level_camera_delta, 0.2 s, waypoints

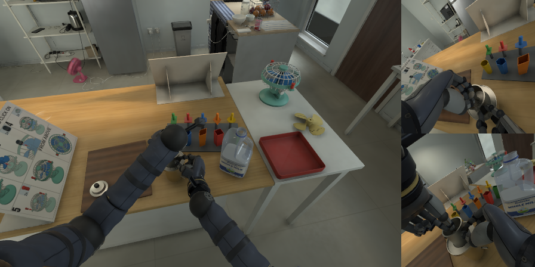R -77 607 413, -72 42 55, 61 0 79, 2, tips 17 34 124, 16 57 125, 7 45 63, -10 43 56, -22 42 51. L -117 581 439, 3 100 6, 62 3 -78, 6, tips 15 -33 124, 24 -60 126, 5 -49 122, -10 -40 63, -21 -39 57. Base. Head 10 48. Camera 1622, 0 74 67, 100 0 0

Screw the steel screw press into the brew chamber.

R500500500500500500499t504525490i505476488m500500500r500500500l500500500 L499500500501553503494t501490498i498510497m501499501r500500498l501499498 B500500500 E500500
